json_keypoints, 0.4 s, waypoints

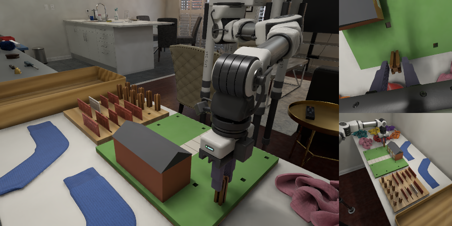R 810 332 84, 0 0 -100, -100 8 0, 27. Base. Camera 1141 483 406, -67 -60 -43, -67 74 0
{"arm": {"points": [810.5, 332.5, 204.5, 833.5, 330.5, 84.4, 786.9, 334.4, 84.5]}, "base": [0.0, 0.0, 0.000]}

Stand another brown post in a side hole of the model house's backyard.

{"arm": {"points": [810.6, 332.4, 216.8, 836.3, 330.2, 96.7, 784.4, 334.6, 96.8]}}
